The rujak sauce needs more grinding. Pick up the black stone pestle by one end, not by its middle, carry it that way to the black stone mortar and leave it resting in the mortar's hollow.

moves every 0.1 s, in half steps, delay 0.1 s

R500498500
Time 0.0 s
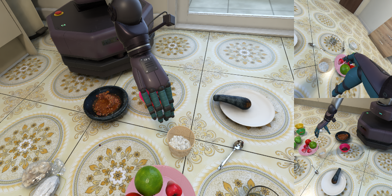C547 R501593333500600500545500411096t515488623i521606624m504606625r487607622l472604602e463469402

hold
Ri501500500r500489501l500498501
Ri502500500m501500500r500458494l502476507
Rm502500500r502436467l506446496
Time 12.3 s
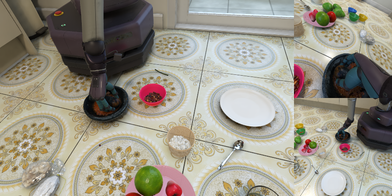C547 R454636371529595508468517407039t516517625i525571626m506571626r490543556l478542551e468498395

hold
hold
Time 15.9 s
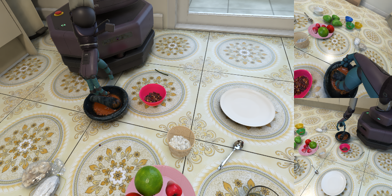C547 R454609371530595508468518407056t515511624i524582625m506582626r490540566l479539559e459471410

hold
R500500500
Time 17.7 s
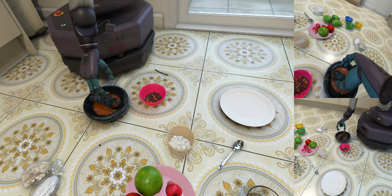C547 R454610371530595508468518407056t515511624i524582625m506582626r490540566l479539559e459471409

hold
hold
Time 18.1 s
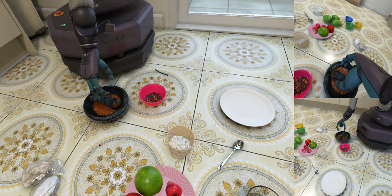C547 R454610371530595508468518407056t515511624i524582625m506582626r490540566l479539559e459471409

hold
hold
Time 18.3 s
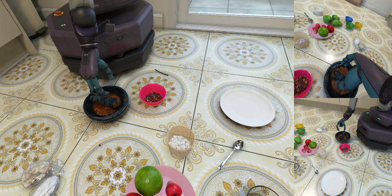C547 R454610371530595508468518407056t515511624i524582625m506582626r490540566l479539559e459471409

hold
hold
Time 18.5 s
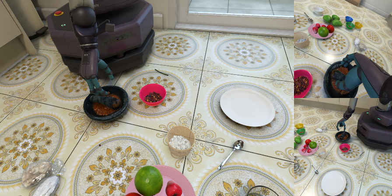C547 R454610371530595508468518407056t515511624i524582625m506582626r490540566l479539559e459471409

hold
hold
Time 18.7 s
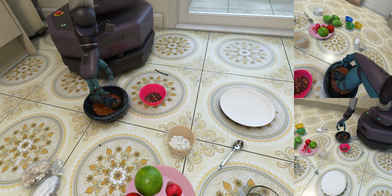C547 R454610371530595508468518407056t515511624i524582625m506582626r490540566l479539559e459471409

hold
hold
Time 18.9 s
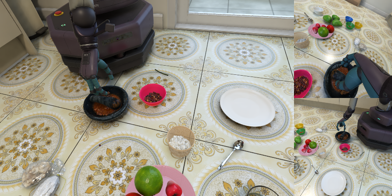C547 R454610371530595508468518407056t515511624i524582625m506582626r490540566l479539559e459471409

hold
hold
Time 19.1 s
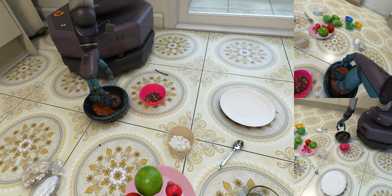C547 R454610371530595508468518407056t515511624i524582625m506582626r490540566l479539559e459471409

done
